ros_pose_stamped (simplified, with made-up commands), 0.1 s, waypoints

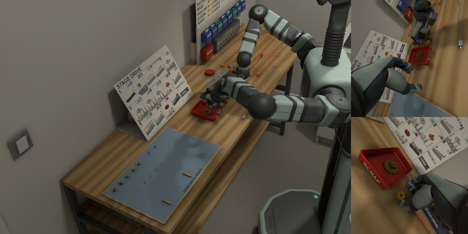R 468 -238 36, 1 0 -100, 95 -31 0, 36, tips 12 15 105, 20 64 105, 6 63 106, -8 34 55. L 496 -24 139, 0 0 -100, -45 89 0, 40, tips 13 -13 105, 20 -65 105, 6 -66 106, -9 -34 55. Base. Camera 479 1378 1203, 11 -78 -62, -99 -9 -7
right_pose: {position: {x: 0.4681, y: -0.2376, z: 0.0361}, orientation: {x: -0.811, y: -0.585, z: -0.004, w: 0.000}}
right_gripper: {position: 0.0358}
right_thumb: {thumb_x: 0.0123, thumb_y: 0.0149, thumb_z: 0.1048}
right_index: {index_x: 0.0199, index_y: 0.0635, index_z: 0.1054}
right_middle: {middle_x: 0.0057, middle_y: 0.0632, middle_z: 0.1056}
right_ring: {ring_x: -0.0082, ring_y: 0.0336, ring_z: 0.0555}
left_pose: {position: {x: 0.4964, y: -0.0236, z: 0.1387}, orientation: {x: -0.232, y: 0.973, z: -0.001, w: 0.001}}
left_gripper: {position: 0.0403}
left_thumb: {thumb_x: 0.0128, thumb_y: -0.0126, thumb_z: 0.1048}
left_index: {index_x: 0.0200, index_y: -0.0655, index_z: 0.1053}
left_middle: {middle_x: 0.0057, middle_y: -0.0655, middle_z: 0.1056}
left_ring: {ring_x: -0.0085, ring_y: -0.0337, ring_z: 0.0553}
base: {forward: 0.0000, left: 0.0000, turn_left: 0.000}

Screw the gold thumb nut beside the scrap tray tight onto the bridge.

right_pose: {position: {x: 0.4684, y: -0.2374, z: 0.0240}, orientation: {x: -0.808, y: -0.589, z: -0.001, w: 0.003}}
right_gripper: {position: 0.0234}
right_thumb: {thumb_x: 0.0123, thumb_y: 0.0213, thumb_z: 0.1048}
right_index: {index_x: 0.0199, index_y: 0.0591, index_z: 0.1054}
right_middle: {middle_x: 0.0057, middle_y: 0.0569, middle_z: 0.1056}
right_ring: {ring_x: -0.0082, ring_y: 0.0336, ring_z: 0.0556}
left_pose: {position: {x: 0.4966, y: -0.0231, z: 0.1386}, orientation: {x: -0.232, y: 0.973, z: -0.003, w: 0.001}}
left_gripper: {position: 0.0406}
left_thumb: {thumb_x: 0.0130, thumb_y: -0.0118, thumb_z: 0.1048}
left_index: {index_x: 0.0200, index_y: -0.0657, index_z: 0.1052}
left_middle: {middle_x: 0.0057, middle_y: -0.0656, middle_z: 0.1056}
left_ring: {ring_x: -0.0085, ring_y: -0.0337, ring_z: 0.0554}
base: {forward: 0.0006, left: -0.0005, turn_left: 0.001}
